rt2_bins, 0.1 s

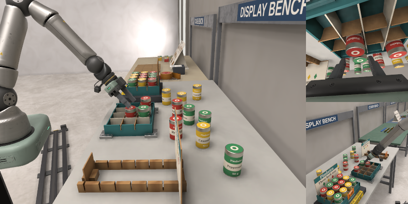R 534 27 118, 59 -27 -76, 42 91 0, 59. Base. Camera 467 -835 449, 18 91 -36, 98 -21 -5

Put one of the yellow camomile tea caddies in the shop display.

0 136 132 136 127 126 132 119 128 128 128
